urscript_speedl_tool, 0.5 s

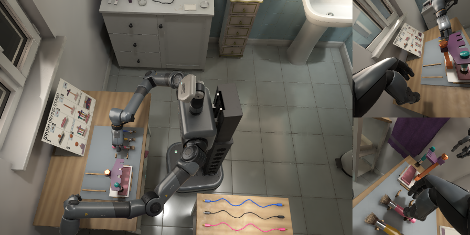R -342 1492 552, -5 100 -1, -4 -1 -100, 34, tips 17 22 124, 26 72 124, 6 72 125, -13 40 67. L -477 1320 169, 1 100 1, 53 0 -85, 46, tips 17 -15 124, 26 -78 125, 6 -78 125, -13 -40 66. Base. Camera 1597, -1 90 44, 100 1 0

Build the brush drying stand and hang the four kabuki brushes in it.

speedl(in_tool([-0.014, -0.011, 0.048, 0.01, 0.07, 0.01]), a=5) # right
rq_move(167) # right
set_thumb([0.000, 0.000, 0.000]) # right
set_index([0.000, 0.000, 0.000]) # right
set_middle([0.000, 0.000, 0.000]) # right
set_ring([0.000, 0.000, 0.000]) # right
speedl(in_tool([0.000, 0.000, 0.000, 0.00, 0.00, 0.00]), a=5) # left
rq_move(132) # left
set_thumb([0.000, 0.000, 0.000]) # left
set_index([0.000, 0.000, 0.000]) # left
set_middle([0.000, 0.000, 0.000]) # left
set_ring([0.000, 0.000, 0.000]) # left
set_base([0.000, 0.000, 0.000])
